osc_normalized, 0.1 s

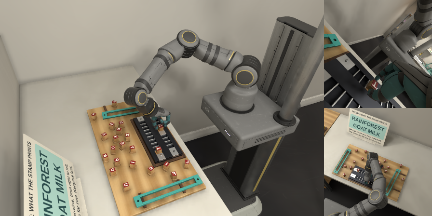R 410 -21 53, -2 0 -100, -100 -1 2, 15, tips 13 20 104, 13 59 105, 5 36 62. Base. Camera 732 646 754, -34 -70 -63, -92 40 5

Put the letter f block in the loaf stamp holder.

[0.007, 0.029, 0.045, 0.000, 0.000, -0.055, 0.62, 0.000, 0.000, 0.000, 0.000, 0.000, 0.000, 0.000, 0.000, 0.000, 0.000, 0.000, 0.000]
